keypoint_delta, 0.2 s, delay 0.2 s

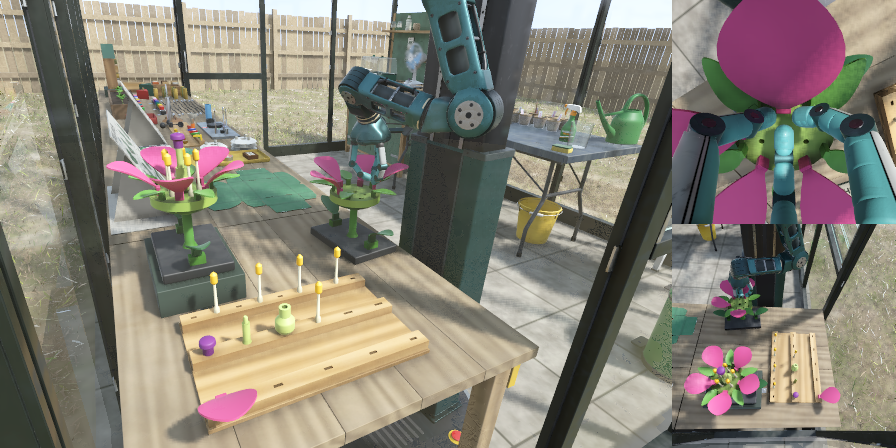R 102 321 1005, 7 100 0, -50 3 -86, 10, tips 0 -18 150, 16 9 150, -4 3 144. Base. Camera 509, 2 41 91, 100 -4 0

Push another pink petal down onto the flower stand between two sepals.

R507492499493502512479501490t500497502i503501502m488507508 B500500500
